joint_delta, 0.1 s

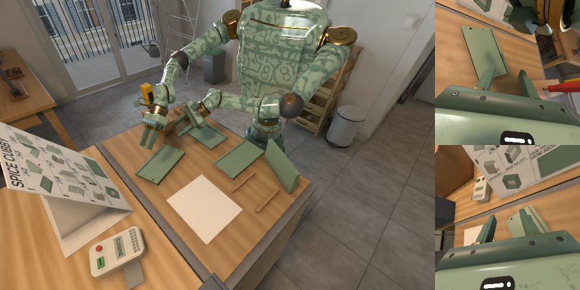R joints 67 30 -67 75 50 -55 -100, 704 -177 161, 75 16 -65, -9 -94 -34, 50. L joints 69 -1 -91 79 30 -60 -74, 543 -172 140, 67 -48 -56, -35 -88 33, 50. Torso joints 358. Base. Camera 992 399 704, -57 -45 -68, -62 79 -1

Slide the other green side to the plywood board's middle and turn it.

R509512498524500487516500 L490503525518495477486500 T480 B500500500
